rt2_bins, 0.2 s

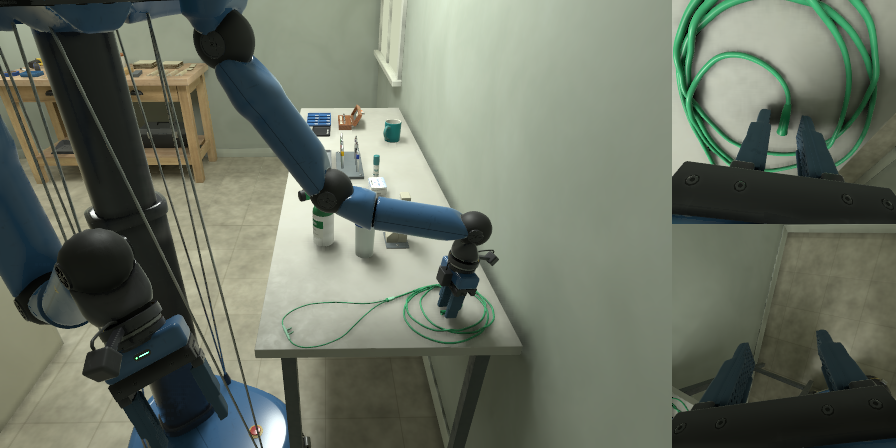R 530 -108 247, 53 11 -84, -23 -94 -27, 68. L 467 523 20, -5 -11 -99, 89 -45 0, 30. Base. Camera 878 -163 715, -66 54 -52, 63 77 0

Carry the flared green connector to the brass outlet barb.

0 128 128 128 128 128 128 71 128 127 124 128 128 128 173 128 128 128
